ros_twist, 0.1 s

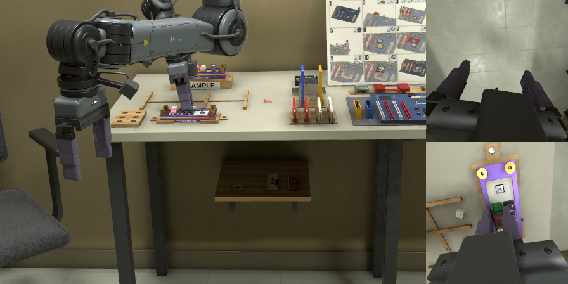R 301 -90 41, -13 -4 -99, -27 96 0, 21. L 166 627 169, 0 0 -100, 0 -100 0, 94. Base. Camera -470 1595 616, 36 -87 -35, -93 -37 -5

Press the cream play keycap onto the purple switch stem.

right_twist: {linear: {x: 0.012, y: -0.031, z: 0.080}, angular: {x: 0.07, y: -0.34, z: -0.35}}
right_gripper: {position: 0.024}
left_twist: {linear: {x: 0.000, y: 0.000, z: 0.000}, angular: {x: 0.00, y: 0.00, z: 0.00}}
left_gripper: {position: 0.094}
cmd_vel: {linear: {x: 0.000, y: 0.000}, angular: {z: 0.00}}
